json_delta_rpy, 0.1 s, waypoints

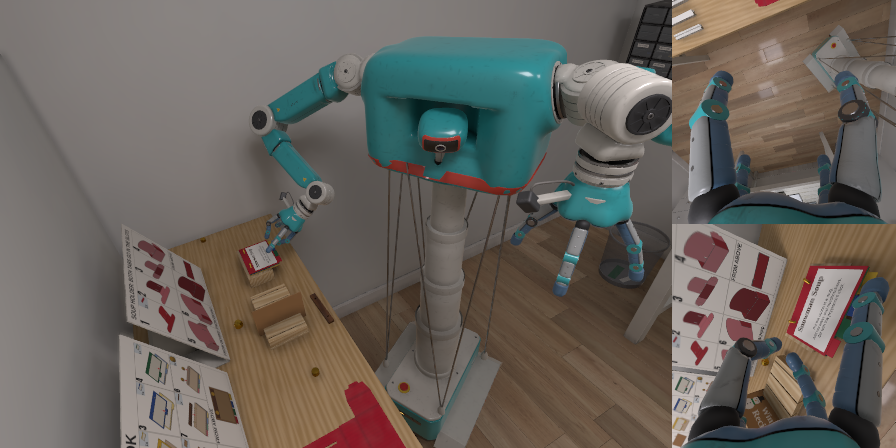R 334 -427 147, 60 -54 -59, -23 59 -77, 12, tips 0 -13 123, 92 0 112, 0 13 123, -96 0 109. L 410 336 472, 0 0 -100, 0 -100 0, 126, tips 0 73 123, 73 0 123, 0 -73 123, -73 0 123. Base. Camera 901 337 851, -61 -53 -59, -59 80 -11

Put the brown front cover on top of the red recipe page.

{"right": {"position": {"x": 32.9, "y": 34.2, "z": 4.6}, "rotation": {"roll": 8.8, "pitch": 4.0, "yaw": -8.7}, "grip": 0.10, "thumb": {"thumb_x": 0.0, "thumb_y": -0.2, "thumb_z": 0.3}, "index": {"index_x": 3.6, "index_y": 0.0, "index_z": -3.7}, "middle": {"middle_x": 0.0, "middle_y": 0.6, "middle_z": -0.1}, "ring": {"ring_x": -1.4, "ring_y": 0.0, "ring_z": -1.4}}, "left": {"position": {"x": 0.4, "y": 0.3, "z": -0.3}}, "base": {"forward": 0.1, "left": 0.0, "turn_left": 0.0}}
